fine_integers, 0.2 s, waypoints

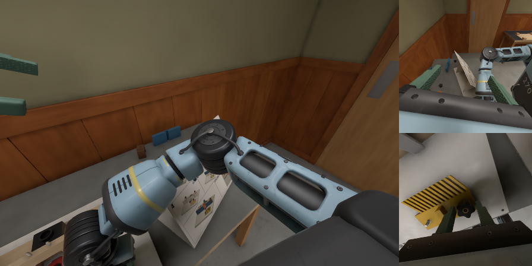R 289 133 57, -1 1 -100, 6 -100 -1, 47. L 400 140 527, 25 -88 -40, -96 -17 -21, 110. Base. Camera 105 -30 592, 77 -28 -57, -34 -94 0
28898,13292,5682,-31344,-879,142,4659,40015,14035,52712,16237,-15550,12597,11000,0,0,0

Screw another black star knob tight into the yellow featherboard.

28898,13307,5720,-30077,-8841,118,4658,40031,14006,52712,16237,-15551,12598,11000,0,2,1
